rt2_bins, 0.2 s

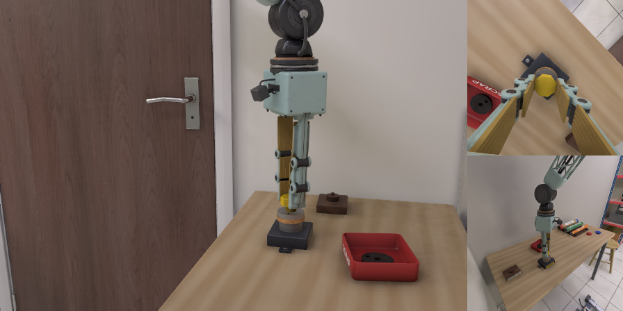R 794 368 101, -1 0 -100, -56 83 0, 39. Camera 938 -532 391, -27 93 -23, 96 28 -1

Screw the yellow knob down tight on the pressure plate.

0 128 128 128 128 128 64 210
